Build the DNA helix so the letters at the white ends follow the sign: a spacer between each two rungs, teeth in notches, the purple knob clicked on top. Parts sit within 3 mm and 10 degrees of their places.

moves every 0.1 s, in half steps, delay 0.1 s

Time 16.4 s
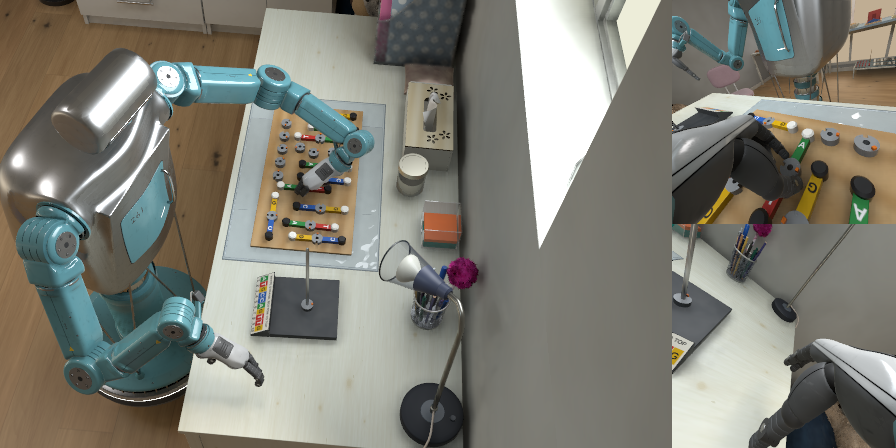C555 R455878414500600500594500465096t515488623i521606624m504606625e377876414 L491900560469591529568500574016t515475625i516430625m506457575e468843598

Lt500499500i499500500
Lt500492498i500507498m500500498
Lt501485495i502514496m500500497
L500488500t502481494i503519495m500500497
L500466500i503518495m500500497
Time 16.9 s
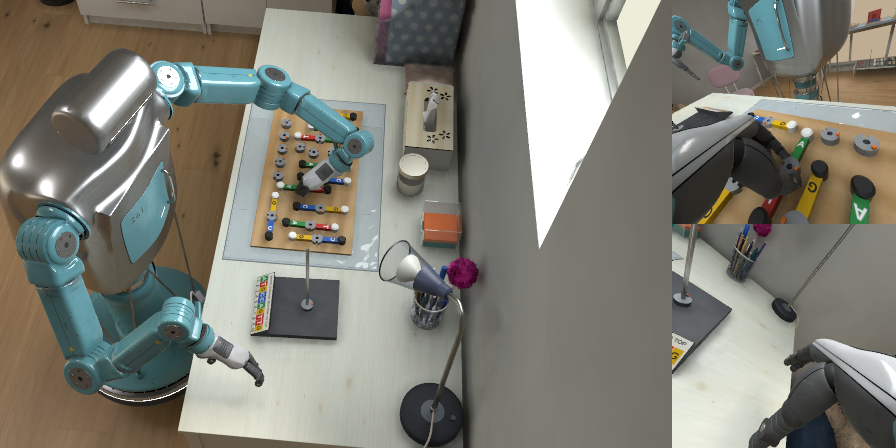C555 R455878414500600500594500465096t515488623i521606624m504606625e377876414 L491901560469591529568500574012t515472624i516432625m506457572e468843598

L502442495500496500500t501482494i502519494m500500497
L502428486500490500500m500500497
L503420470500480500500m500500497
L506418448500468500500
L507418432501458502500m500500497
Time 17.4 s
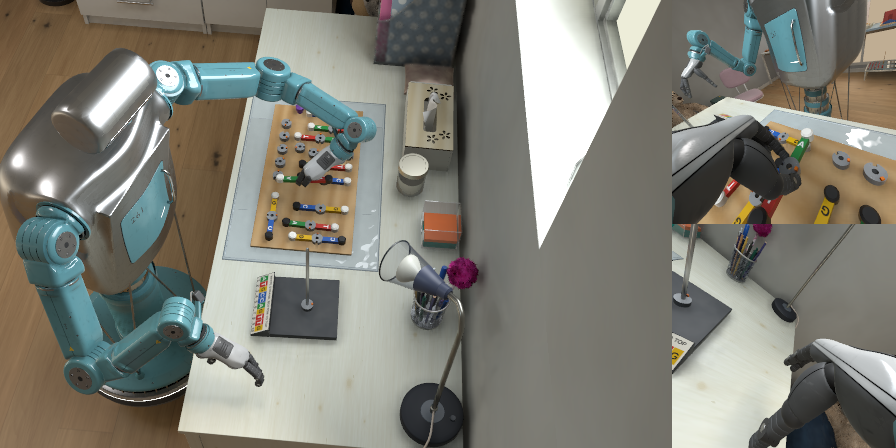C555 R455878414500600500594500465096t515488623i521606624m504606625e377876414 L492884555467591526560499580012t515471624i515433625m506456568e468838601

L507418423499452503500
L508418420498450501500m500500497e508474503
L508420420500450500500
L506420421500450500500
L505418420498450501500m500499498
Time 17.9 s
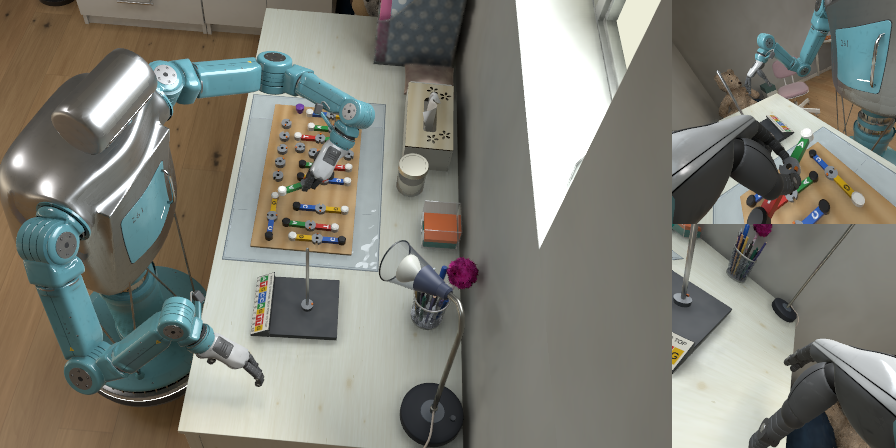C555 R455878414500600500594500465096t515488623i521606624m504606625e378876414 L493863535459591510522499598012t515471624i515433625m506456564e470832601

L505418420498448501500
L505420420500448500500
L507420419500450500500
L506422417498450501500
L505428415498450501500e518458469
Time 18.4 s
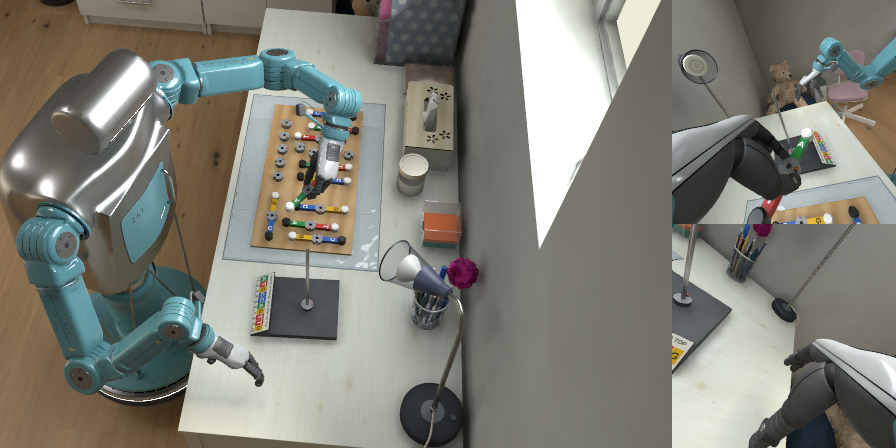C555 R455878414500600500594500465096t515488623i521606624m504606625e378876414 L495842513459591491477499597012t515471624i515433625m506455563e474826597

L505436411500452500500
L505448406499454498500
L505460402497456499500
L506472399498458501500
L506484399500462500500
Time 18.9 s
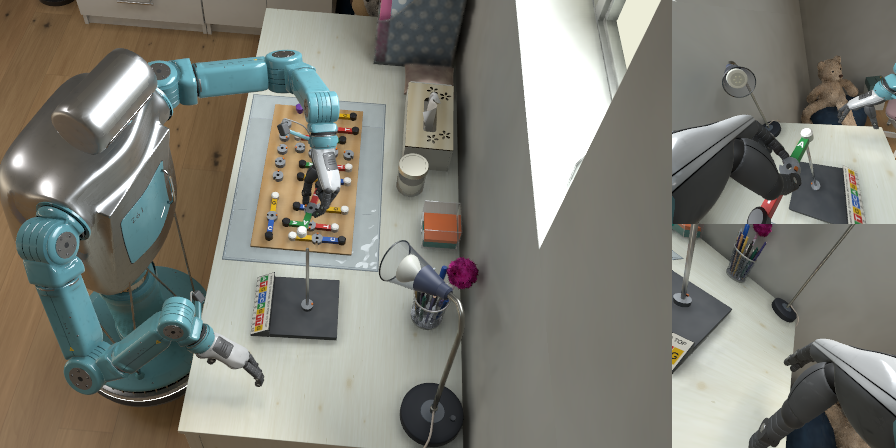C555 R455878414500600500594500465096t515488623i521606624m504606625e378876414 L496827488466591475440500580012t515471624i515433625m506455562e478816585

L505494411500468500500
L504500431500476500500
L504502458500486500500
hold
L501502497
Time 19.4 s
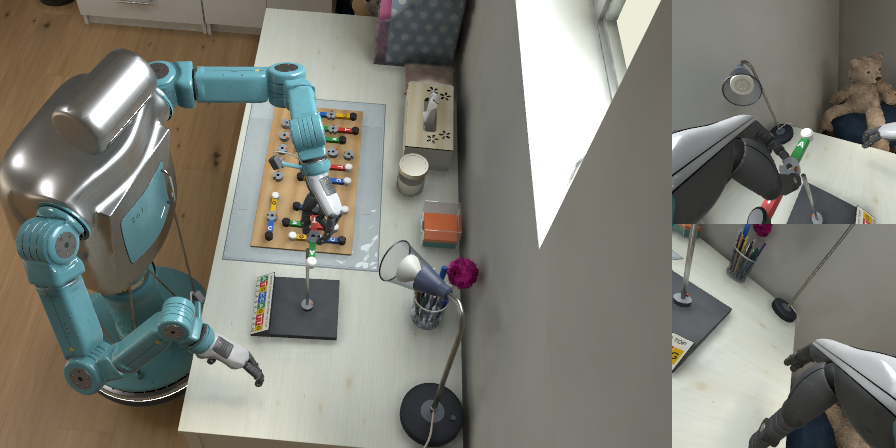C555 R455878414500600500594500465096t515488623i521606624m504606625e378876414 L497826470472591469424499565012t515471624i515433625m506455562e481811568

hold
hold
L493506495
L484514490499502498500
L483520488
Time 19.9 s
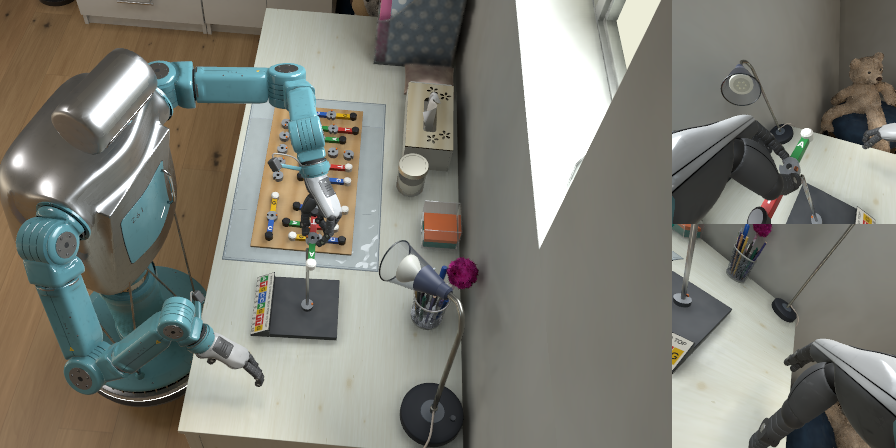C555 R455878414500600500594500465096t515488623i521606624m504606625e378876414 L497827469472591468424500565012t515471624i515433625m506455562e481812568

L487522491500502500500
L493522495
L497520499
L501520502
L501522502e499506507
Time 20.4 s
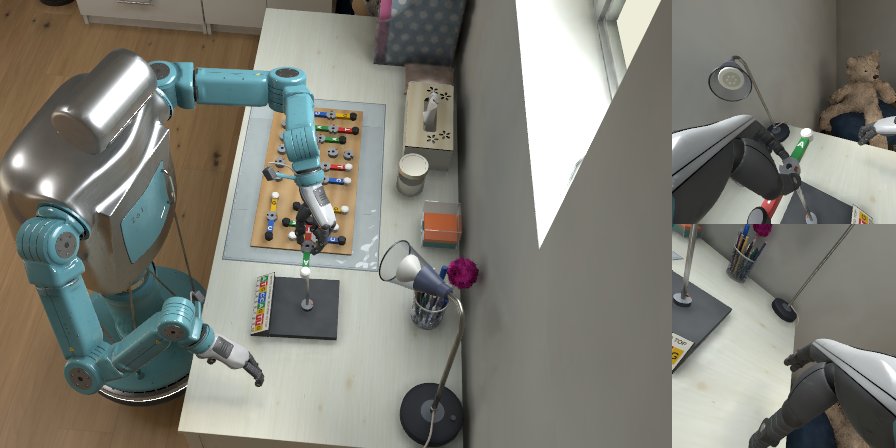C555 R455878414500600500594500465096t515488623i521606624m504606625e378876414 L494832468472591468425500566012t515471624i515433625m506455562e481815568

L500530500e499508507
L500538500
L500558500
L502574499
L500586500
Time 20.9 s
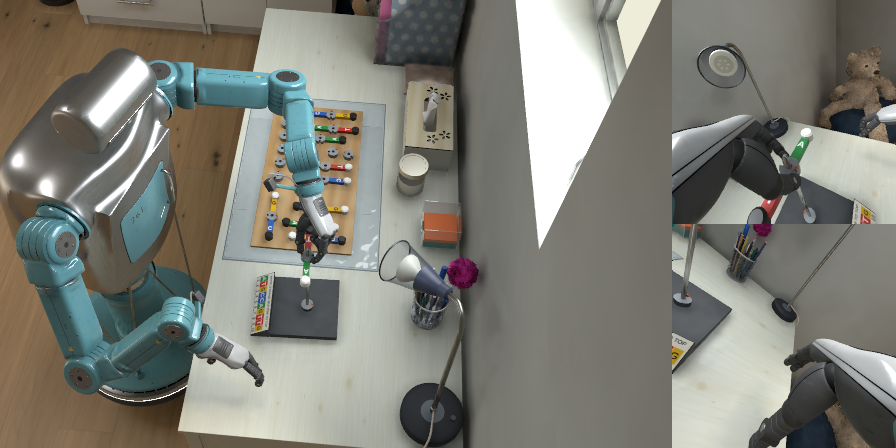C555 R455878414500600500594500465096t515488623i521606624m504606625e377875414 L494843468472591469425500566012t515471624i515433625m506455562e480819569

L500588500
L500590500
L500590500
L500588500e492538506
L500588500
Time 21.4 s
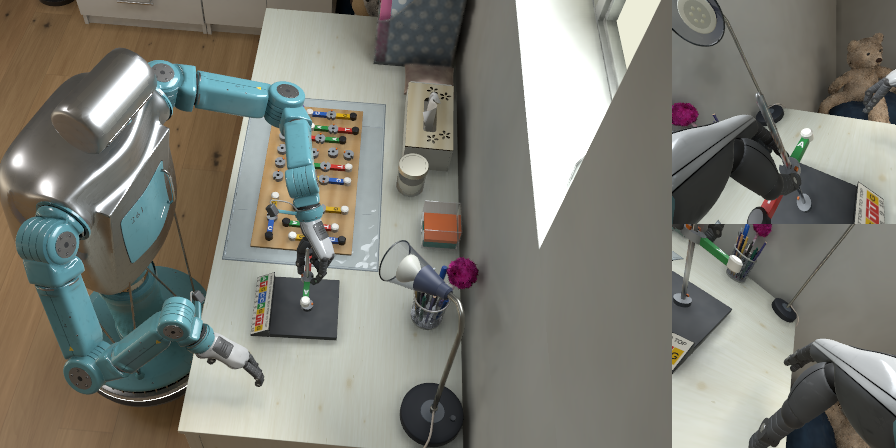C555 R455878414500600500594500465096t515488623i521606624m504606625e377875414 L494867468472591468425500566012t515472624i515433625m506455562e478832571

L500590500t500482495i503519494
L500588500
L498580501
L500568500
L500550500
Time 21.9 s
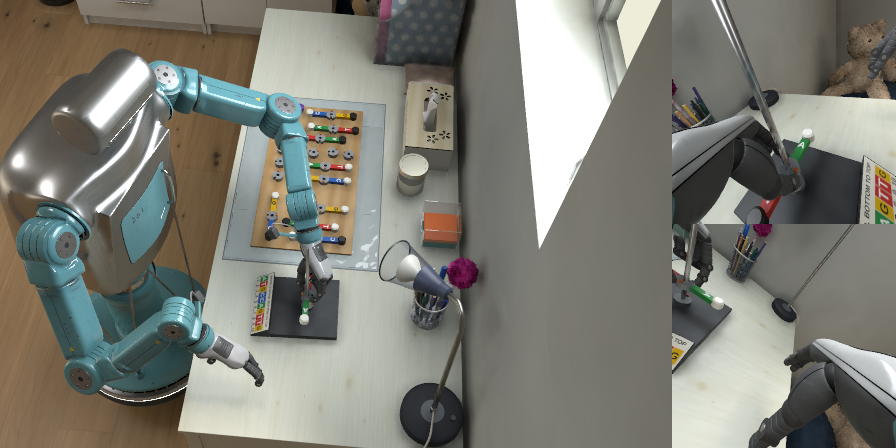C555 R455878414500600500594500465096t515488623i521606624m504606625e378876414 L494889468472591468425500566013t514472624i515433625m506455562e475842571

L500532500
L501520502
L500512500
L500508500
hold
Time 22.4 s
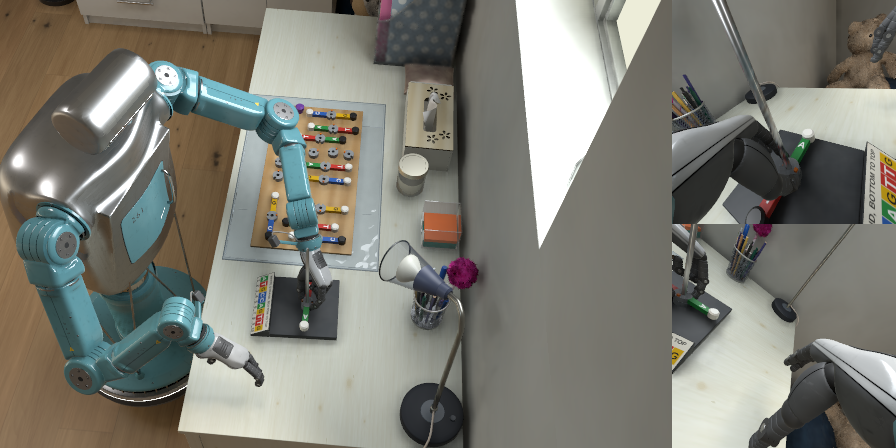C555 R455878414500600500594500465096t515488623i521606624m504606625e378876414 L494896468472591468425500566012t513472624i515433625m506455562e473846571

hold
Lt501491498i501510498
Lt500501500i500501500
Li500499500
Lt500501500i500499500
Lt500501500i500498500
Lt500502500i500497500
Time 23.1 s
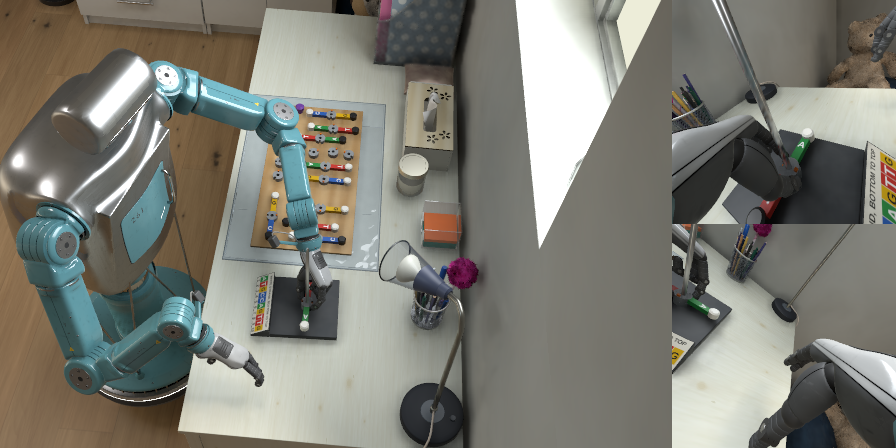C555 R455878414500600500594500465096t515488623i521606624m504606625e378876414 L494896468472591468425500566016t514474624i515431625m506455562e473846570

Lt500504500i500496500
Li500498500m500500501
Lt501504500m500501505
Lt501502500m500501506
L502490504m500500507
L506470508m500500506e509478509
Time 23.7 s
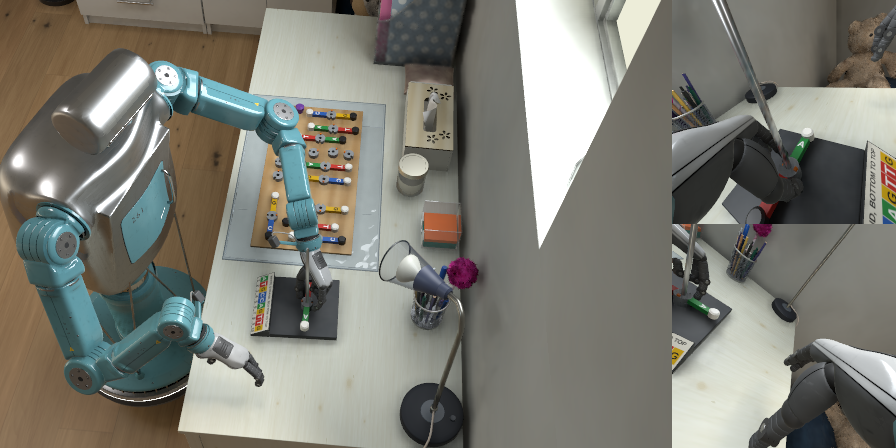C555 R455878414500600500594500465096t515488623i521606624m504606625e378876414 L494896468472591468425500566021t514479624i515428625m506456567e473846570

L518456522500502500500m500500505
L532456542
L537468566500504500500m500500502
L527480587500508500500
L515490602500512500500
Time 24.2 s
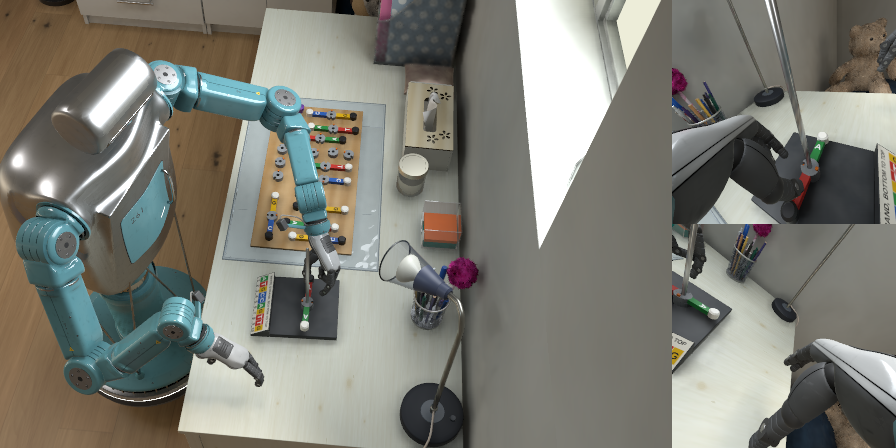C555 R455878414500600500594500465096t515488623i521606624m504606625e377876414 L500887476472591469426500567022t514479624i515428625m506457573e475840578

L507496608501514502500
L502500613501514502500
L500500614500516500500
L500500614500516500500e466478579
L499498612501516502500
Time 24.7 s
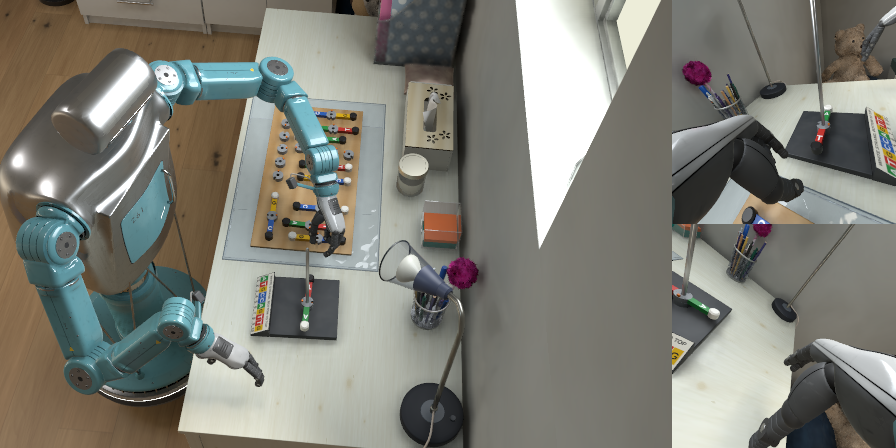C555 R455878414500600500594500465096t515488623i521606624m504606625e377876414 L502886504469591472435500576022t514479624i515428625m506457574e469837601

L502500613501516502500
L500500614500516500500
L500500614500516500500
L500500614500516500500
L502500613501516502500
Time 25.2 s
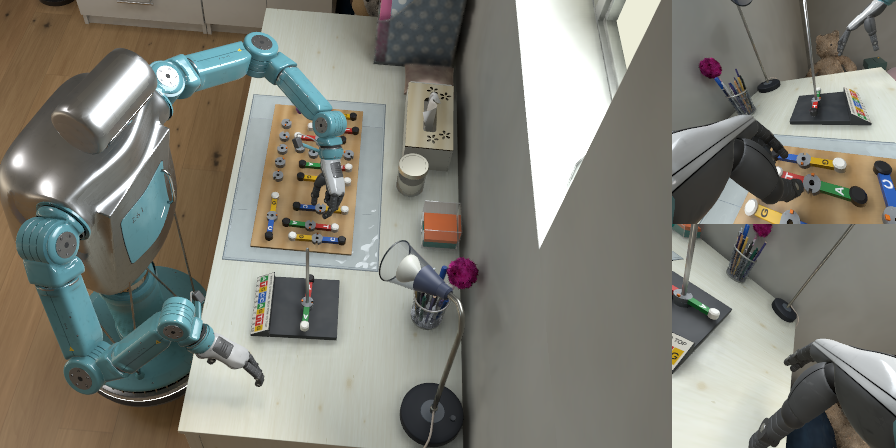C555 R455878414500600500594500465096t515488623i521606624m504606625e377876414 L502886534465591477445500584022t514479624i515428625m506457574e458832618

L500500614501516502500
L499500612500516500500
L499500612500516500500
L499502612502516499500
L499504612503516501500
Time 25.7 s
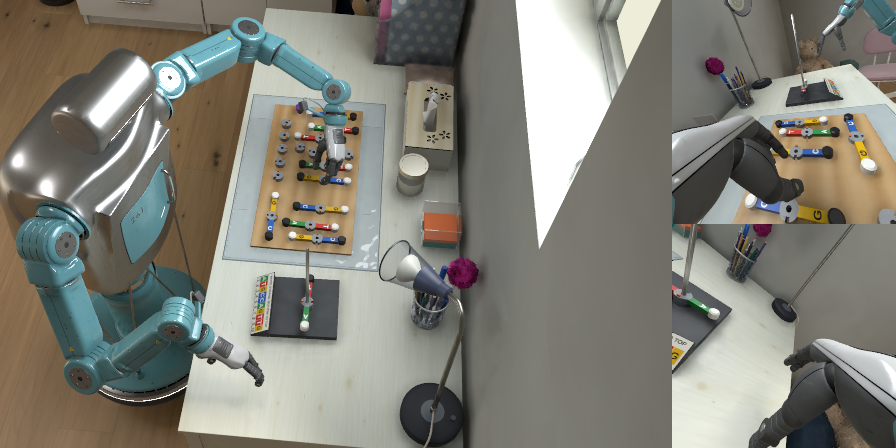C555 R455878414500600500594500465096t515488623i521606624m504606625e377876414 L502885564462591481457501591022t514479624i515428625m506457574e450828626

L498508606501514502500e494492505
L495516598501514502500e498498501
L494526579500512500500e501502497
L491534549500508500500
L494528523
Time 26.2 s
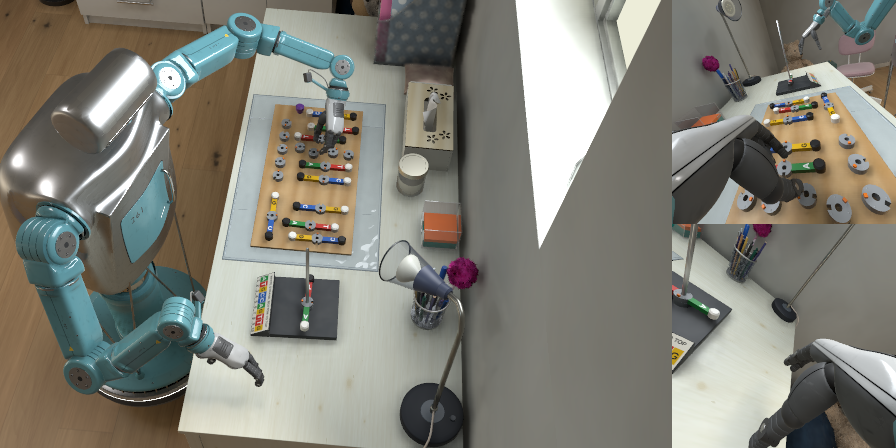C555 R455878414500600500594500465096t515488623i521606624m504606625e377876414 L501889590460591486469501595022t514479624i515428625m506457574e449826628

L495516509
hold
hold
hold
L494514496
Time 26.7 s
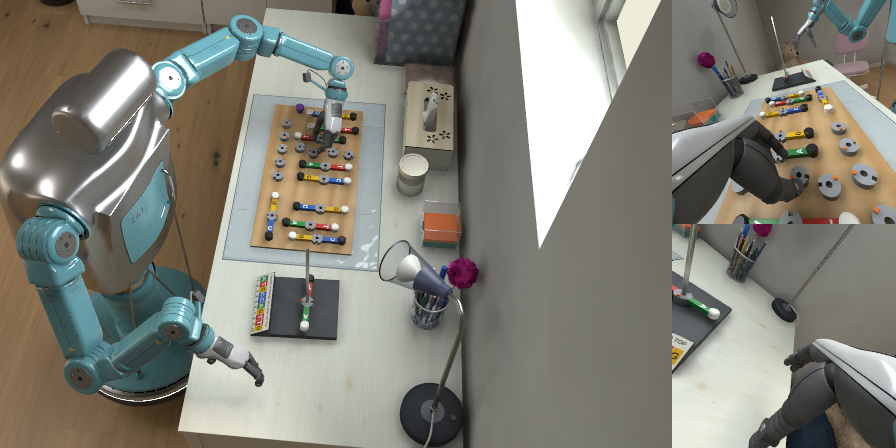C555 R455878414500600500594500465096t515488623i521606624m504606625e377876414 L500893593460591487470500595022t514479624i515428625m506457574e449827628

L486530494
L487536495
L493532499t501497500i501502500
L497522499t501495500i501505500
Li500505500
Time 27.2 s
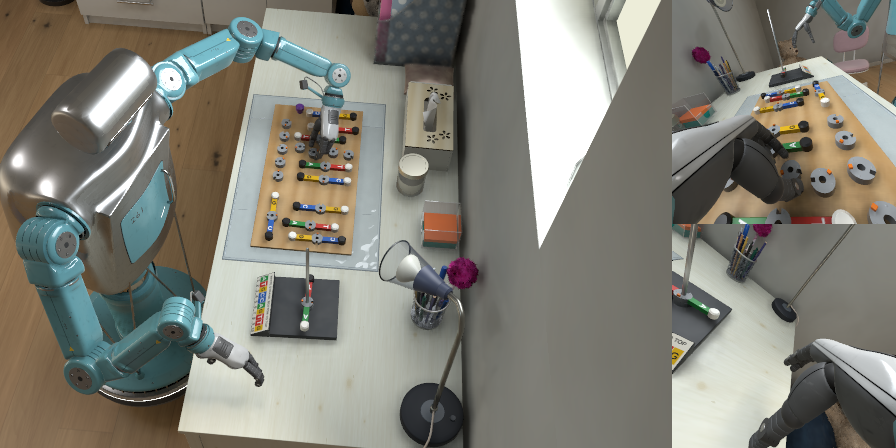C555 R455878414500600500594500465096t515488623i521606624m504606625e377876414 L498900592460591487470500595020t515478624i515428625m506457574e448829628

L502502499t500496500
Lt500496500i500504500
L500500500t500497499i500504499
Lt501491497i502511497m500500498
Lt501483495i502517495m500500497
L500488500t501482495i502518495m500500497
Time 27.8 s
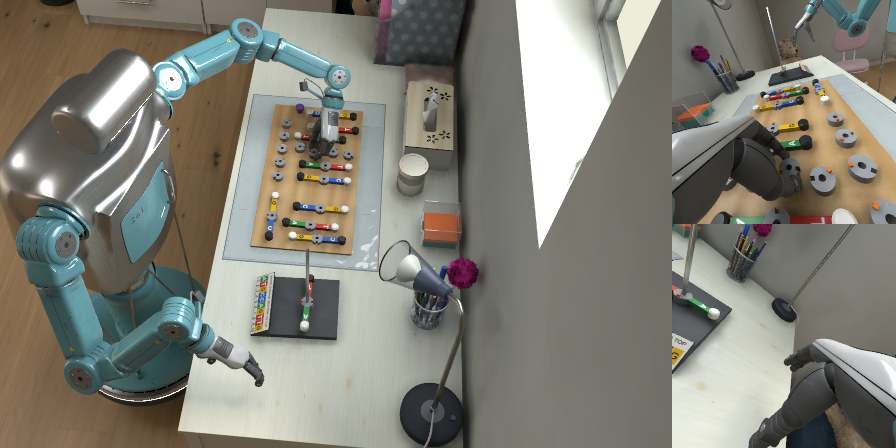C555 R455878414500600500594500465096t515488623i521606624m504606625e377876414 L498900592460591487470500595014t515474624i515433625m506457573e449830627

L500468500t501482495m500500497
L501446488m500500497
L501434470m500500497
L500430446500498500500m500500497
L500434424500494500500
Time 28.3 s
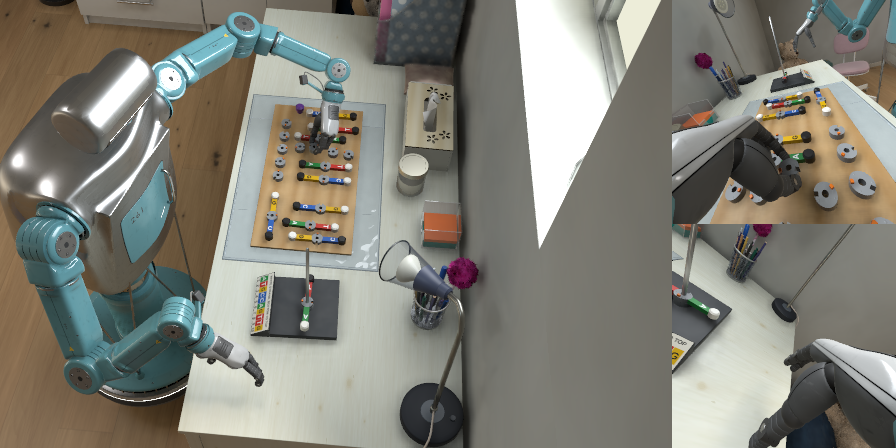C555 R455877414500600500594500465096t515488623i521606624m504606625e377876414 L498891589460591487470500595013t515473624i515434625m507457569e447826629

L501438411500492500500m500500497
L500442404500492500500
L501442402498494501500
L501442402498494501500m500499498
L502442401498492501500
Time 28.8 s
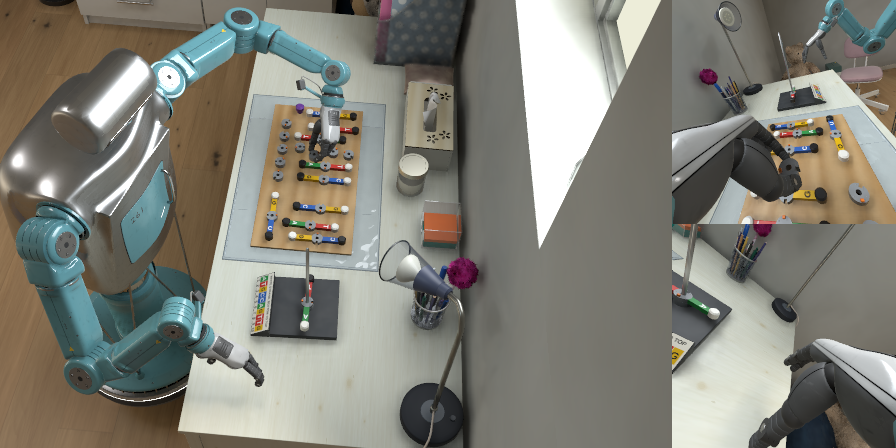C555 R455878414500600500594500465096t515488623i521606624m504606625e377876414 L498875567461591486465500594013t515473624i515434625m507457565e448823629

L501442402500492500500e532496475
L501442402500492500500
L501442402500492500500
L501444402498492501500
L501442402498494501500
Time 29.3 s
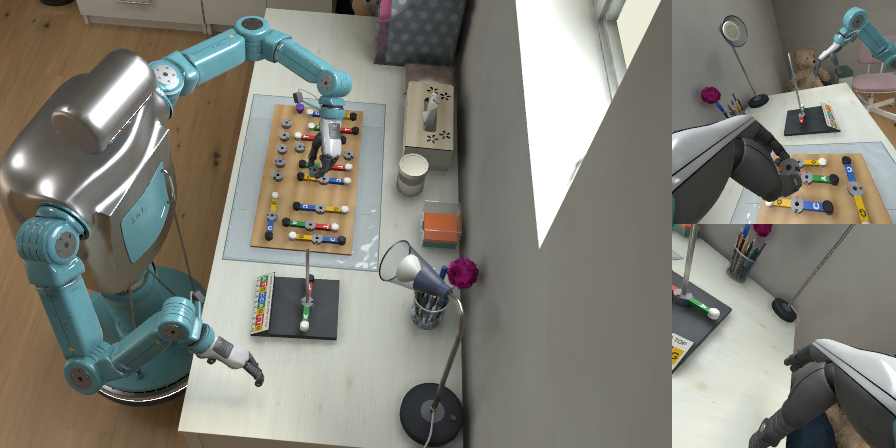C555 R455878414500600500594500465096t515488623i521606624m504606625e378876414 L498859541461591483459499591013t515473624i515434625m507455563e457823621

L501442402500494500500
L501442402500492500500
L501442402497492499500
L501442402497492499500e542478430
L501444402500492500500e539472425
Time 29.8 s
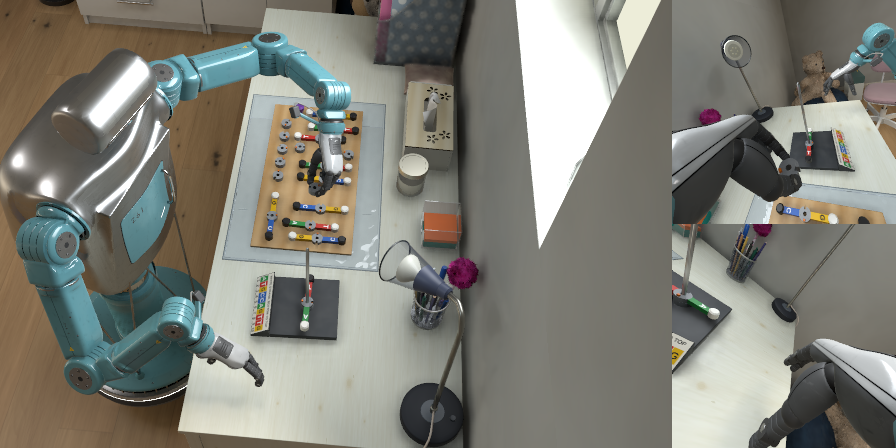C555 R455878414500600500594500465096t515488623i521606624m504606625e378876414 L498844515462591481454500589013t515473624i515434625m507455563e470822605

L501444402500492500500e536466420
L501444402500494500500
L501446402499494498500
L500456400499492498500
L500472400
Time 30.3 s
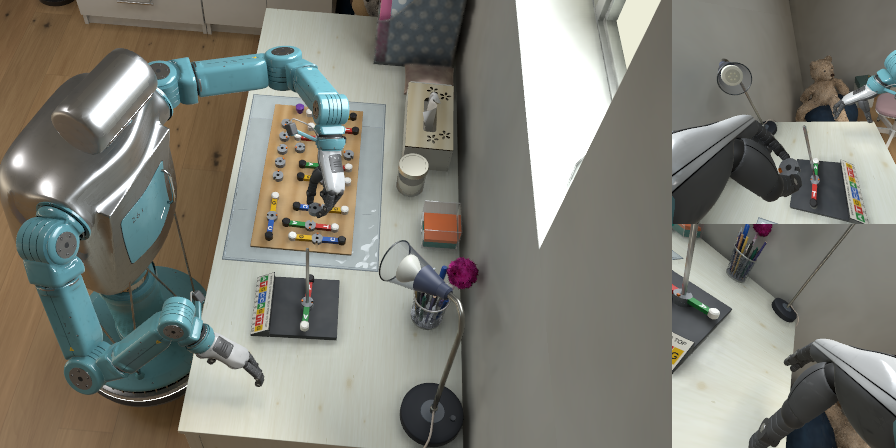C555 R455878414500600500594500465096t515488623i521606624m504606625e378876414 L498830490464591479448499586013t515473624i515434625m507455563e479813583

L501488411498494501500
L500498433
L500502460
L500500482
hold
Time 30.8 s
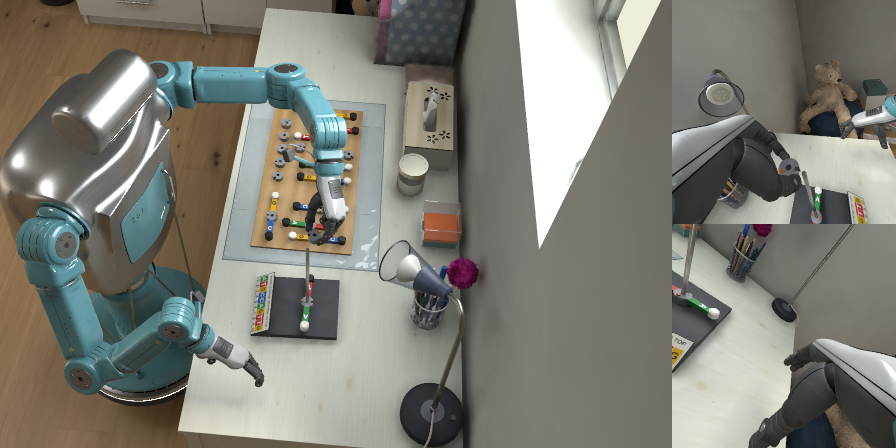C555 R455878414500600500594500465096t515488623i521606624m504606625e378876414 L498826470464590477445499584013t515473624i515434625m507455563e480810565

hold
hold
L491508495
L482514491500502500500
L481520489e500502500
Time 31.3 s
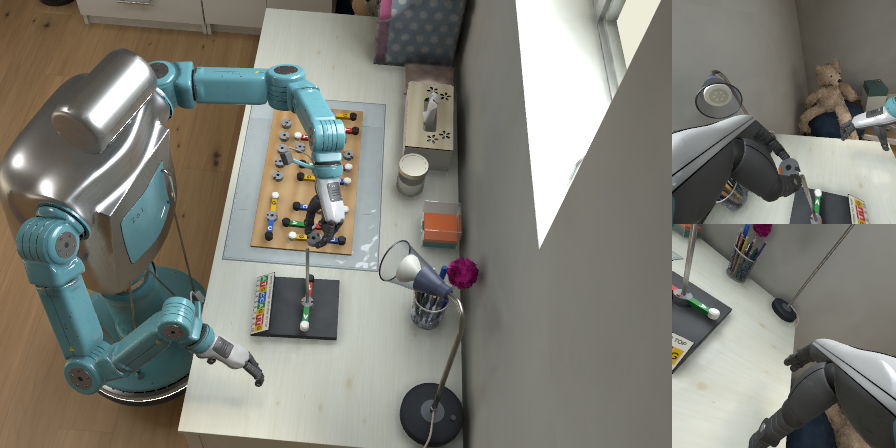C555 R455878414500600500594500465096t515488623i521606624m504606625e378876414 L497827469464590477445500583013t515473624i515434625m507455563e480810565

L485522492500502500500
L491522495
L497522499
L500522500
L501524502
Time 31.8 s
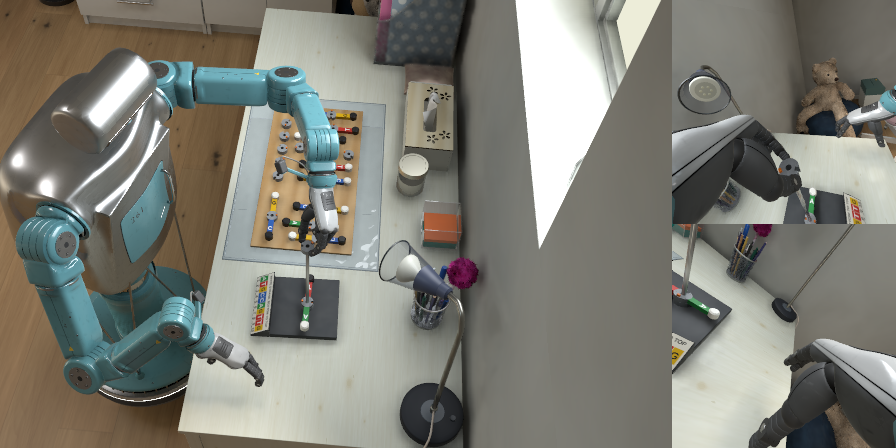C555 R455878414500600500594500465096t515488623i521606624m504606625e377875414 L494832467464590477446500584013t515473624i515434625m507455563e480812565

L500536500
L500550500
L500570500
L500584500
L500594500
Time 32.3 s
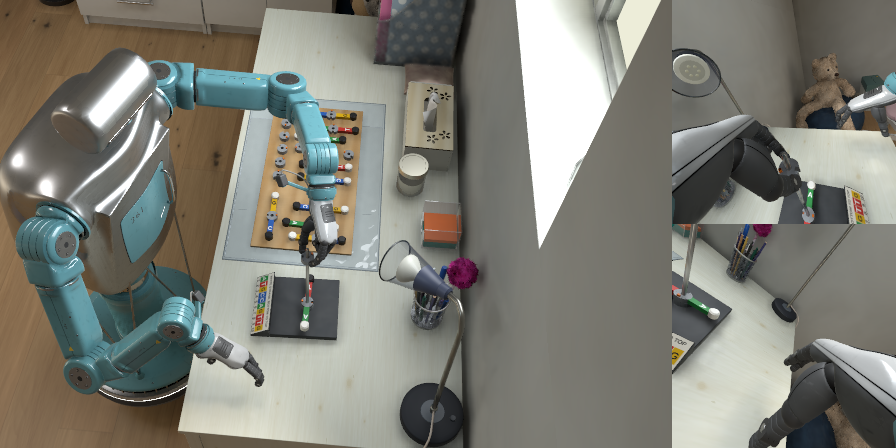C555 R455878414500600500594500465096t515488623i521606624m504606625e377875414 L494845467464590477446500584013t515473624i515434625m507455563e480818567

L500596500e495542507
L500596500
L500594500
L500596500
L500594500
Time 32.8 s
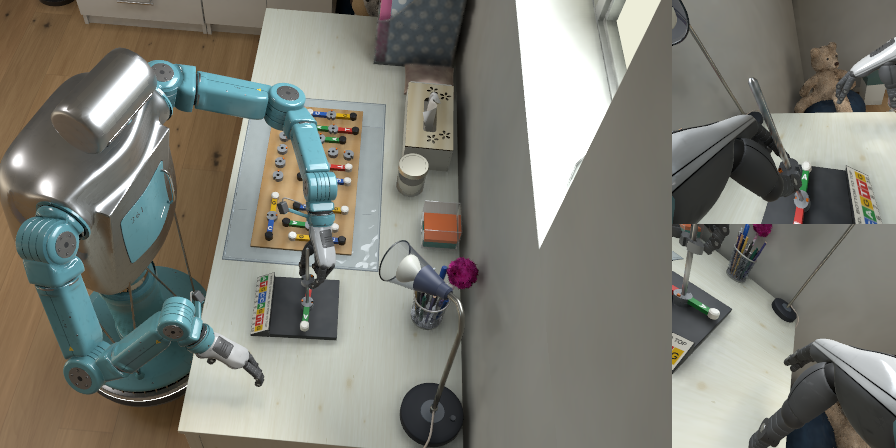C555 R455878414500600500594500465096t515488623i521606624m504606625e377875414 L494870467464590477446500584013t515473624i515434625m507456563e479830568

L500588500
L500580500
L500560500
L500538500t501482495i503518494m500499499
L500522500e499502498
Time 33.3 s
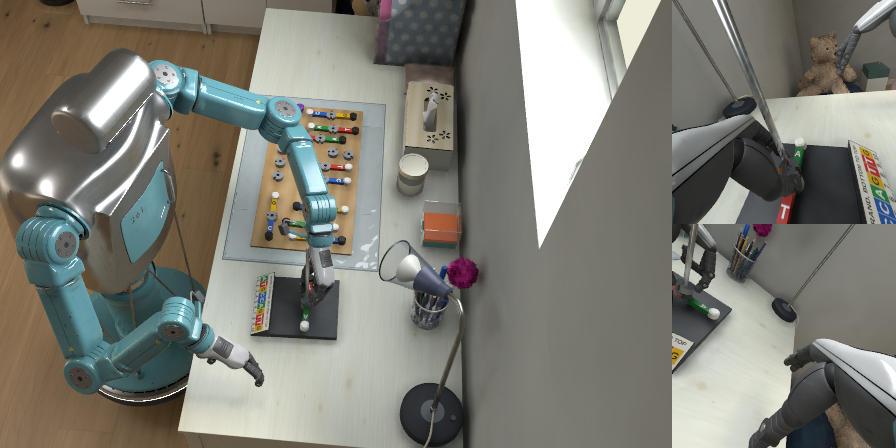C555 R455878414500600500594500465096t515488623i521606624m504606625e377875414 L494890467464590477446500584013t515473624i515434625m507455563e475841567

L500516500e502500499
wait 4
Lt501490498i502509498
Lt501500500i500501500
Lt500501500i500499500
Lt500501500i500498500
Lt500502500i500498500
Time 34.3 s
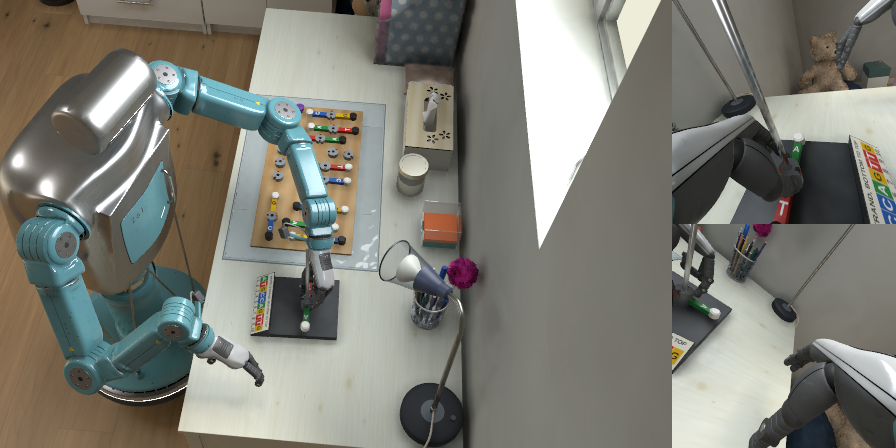C555 R455878414500600500594500465096t515488623i521606624m504606625e378876414 L495892467464590477446500584016t515475624i515433625m507455562e475842567

Lt500503500i500498500
L500500500t500503500i500497500
Lm500501503
Li500498500m500502507
Lt500501500i500498500m500502507
L504488503m500501507
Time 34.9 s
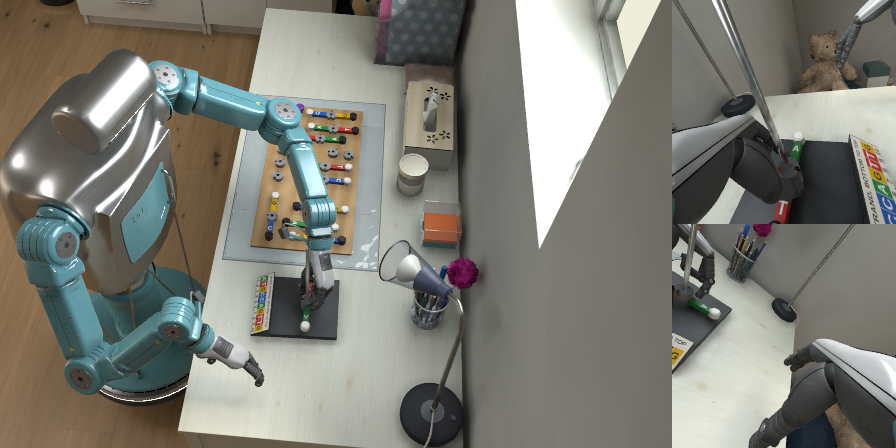C555 R455878414500600500594500465096t515488623i521606624m504606625e378876414 L494893467464590477446500584021t515478624i515429625m507456565e475842567

L510468506m500500505
L522456518
L541458538502496499500m500500502
L544468563500484500500
L533482589500468500500
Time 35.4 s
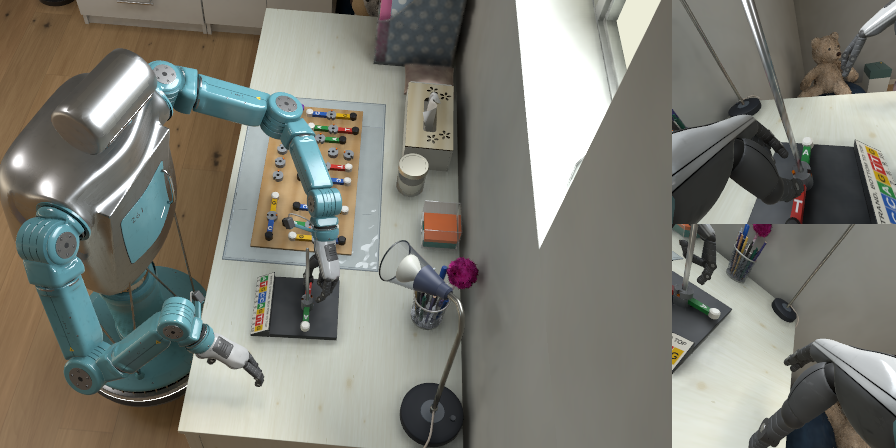C555 R455878414500600500594500465096t515488623i521606624m504606625e378876414 L499885471465591477445500584022t515479624i515427625m507457573e476839570

L515496607500454500500
L502502617500446500500
L496504618500444500500
L494502619500442500500e452490606
L493502617501442502500
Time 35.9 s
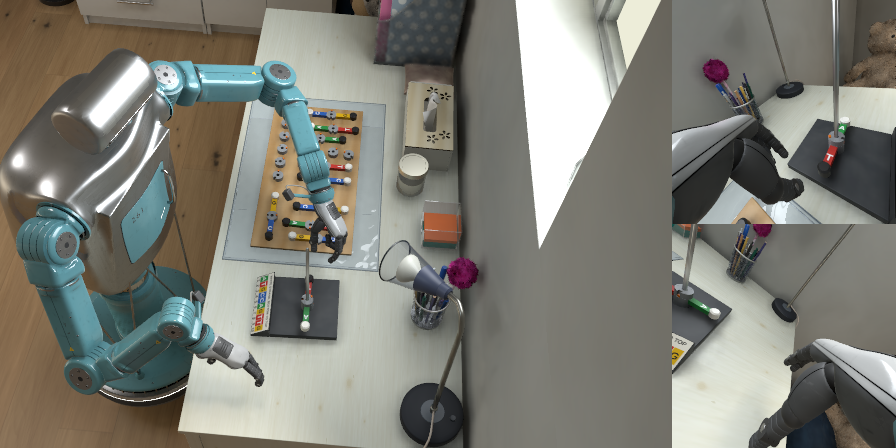C555 R455878414500600500594500465096t515488623i521606624m504606625e378876414 L504883498477591465417500556022t515479624i515427625m507457574e470837598

L493504617501442502500
L493506617500442500500
L495504616500442500500
L495504616500442500500
L495504616500442500500
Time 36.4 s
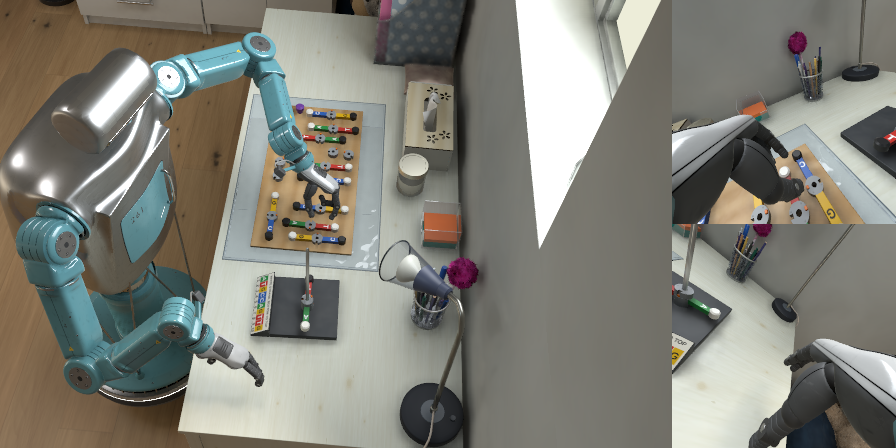C555 R455878414500600500594500465096t515488623i521606624m504606625e377875414 L503884528498591458400501507022t515479624i515427625m507457574e456833620

L494504614501442502500
L494504614501442502500
L496506614500442500500
L496506614500442500500
L498510608500444500500
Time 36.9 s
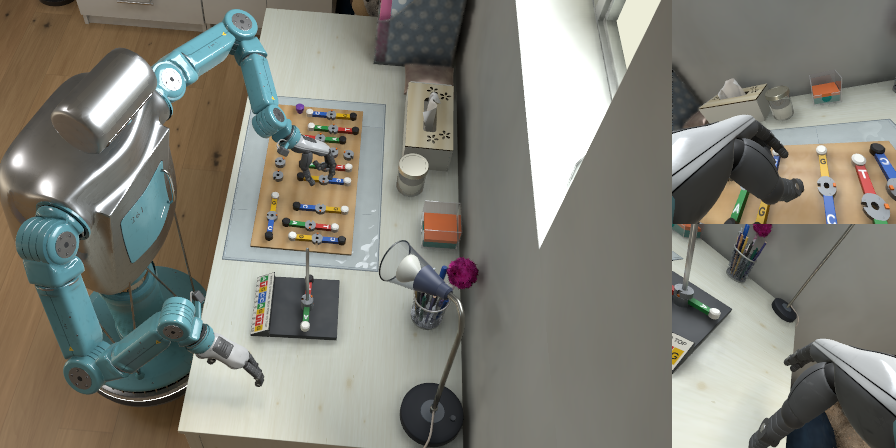C555 R455878414500600500594500465096t515488623i521606624m504606625e377875414 L502885558519591462410500456022t515479624i515427625m507457574e444825632

L500520600501448502500
L501530580501458502500
L504536549500470500500
L505532524502484499500
hold
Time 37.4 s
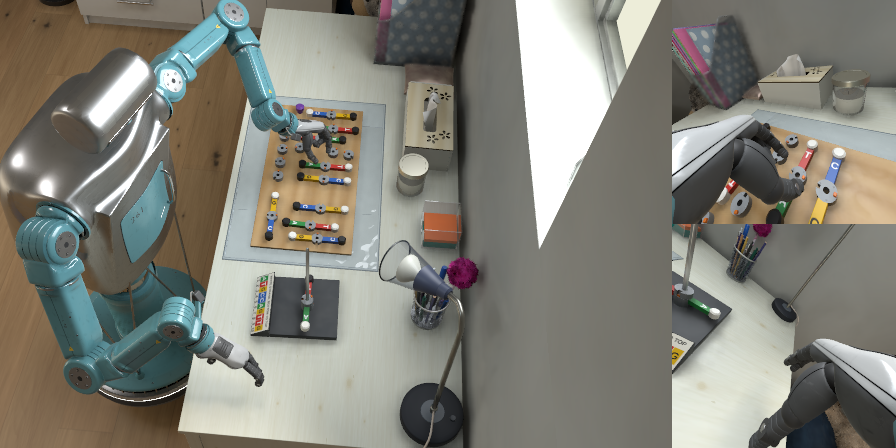C555 R455878414500600500594500465096t515488623i521606624m504606625e377875414 L503891581532590472435500424022t515479624i515427625m507457574e439820635

hold
L499500498500500500500
hold
L502502499
L506514495
L511528490
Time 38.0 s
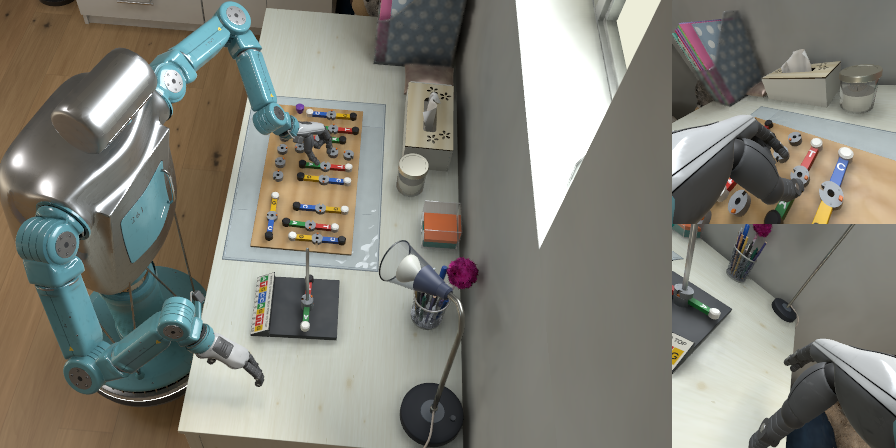C555 R455878414500600500594500465096t515488623i521606624m504606625e377875414 L503893582533591474437500422022t515479624i515427625m507457574e440822634

L511536490
L506532495t500498500i500502500
L503520496t500496500i500504500
L499510498t500496500i500504500
L500504500t500496500i500504500e505496497
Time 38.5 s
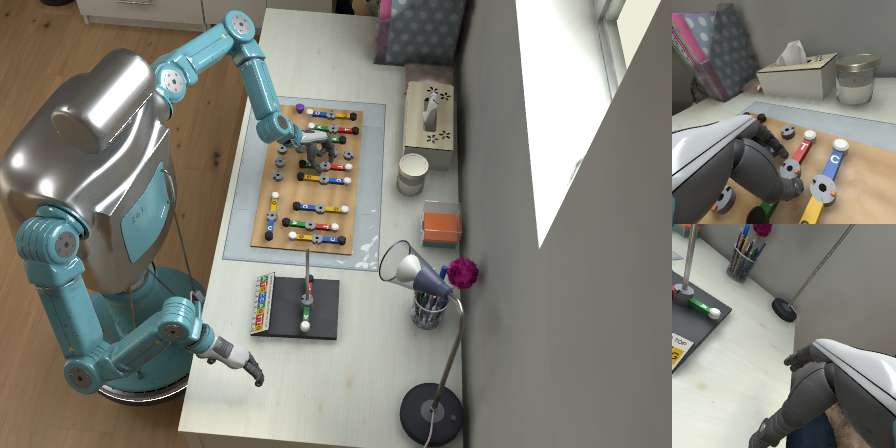C555 R455878414500600500594500465096t515488623i521606624m504606625e377875414 L505900580533591473437500422019t515477624i515429625m507457574e442827632

Lt500497500i500505500
Lt500497500
hold
Lt501490497i501510497m500500498
L500488500t502482495i503517495m500500497
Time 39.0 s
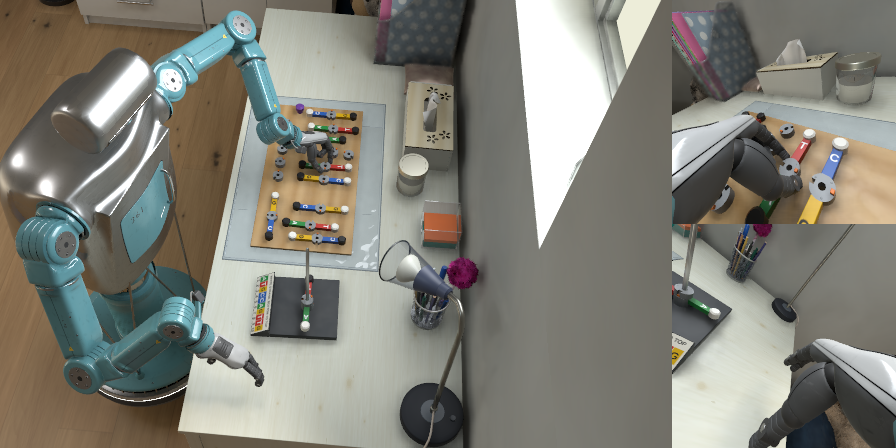C555 R455878414500600500594500465096t515488623i521606624m504606625e377875414 L505901580533591474437500422015t515475624i515432626m507457574e443827632

L500468500t502481494i503518494m500500497
L502448495500502500500t502481494i503519494m500500497
L502434486500504500500t501481495m500500497
L509428469500508500500m500500497
L516430446500514500500m500500497
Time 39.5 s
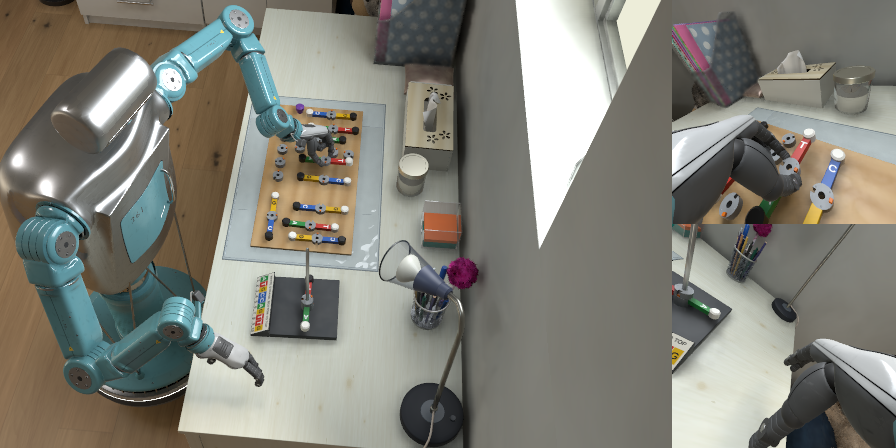C555 R455878414500600500594500465096t515488623i521606624m504606625e377875414 L506891579533591473436500423012t515473624i516434625m507457569e442823633

L519434426500518500500
L518436415500522500500m500500497
L517436412500522500500
L514436411500524500500
L509436411498524501500t502481494m500499498e551508455
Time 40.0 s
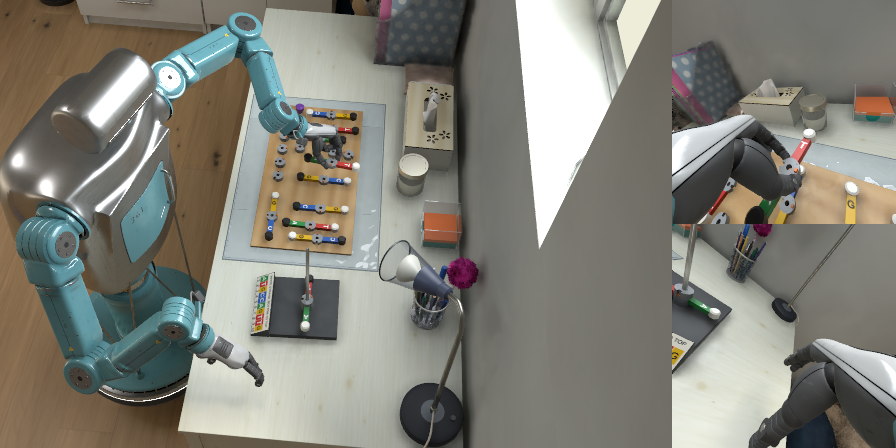C555 R455878414500600500594500465096t515488623i521606624m504606625e377875414 L510874561528591468425500434012t515473624i516434625m507457565e450827627

L503434411498524501500
L499432411500524500500
L494434411500524500500
L489434414500524500500
L484434414500524500500
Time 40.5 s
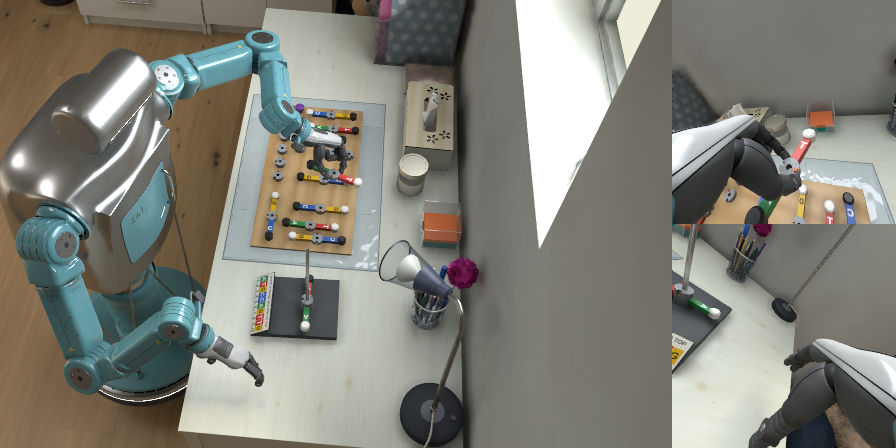C555 R455878414500600500594500465096t515488623i521606624m504606625e377876414 L510856537520591463412500452013t515473624i516434625m507456563e464828613

L481432416499524498500e542478437
L476432416497526499500
L472434416498526501500
L472438416500524500500
L475446412500522500500
